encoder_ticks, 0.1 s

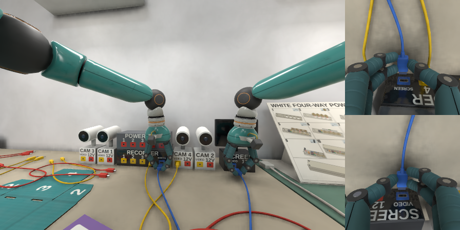R joints 107 51 -97 77 101 -64 -48, 604 -163 879, 12 6 -99, -8 100 5, 12, tips 0 -16 145, 12 14 146, -12 13 147. L joints 107 43 -94 73 99 -68 -42, 603 105 880, 11 -5 -99, 5 100 -4, 12, tips 0 15 145, 12 -15 146, -12 -13 146. Torso joints 448. Base. Head 7 0. Camera 195 11 1062, 99 12 0, 12 -99 0
3264,2628,943,2926,3194,1317,1506,12,0,-16,145,12,14,146,-12,13,147,3263,2538,983,2875,3174,1273,1575,12,0,15,145,12,-15,146,-12,-13,146,448,0,0,2048,2126,2049

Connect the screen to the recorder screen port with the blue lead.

3260,2623,950,2907,3202,1314,1485,0,0,-2,139,12,4,142,-12,1,142,3260,2530,986,2855,3177,1269,1562,1,0,-4,135,12,-1,141,-12,2,140,448,0,0,2048,2126,2049
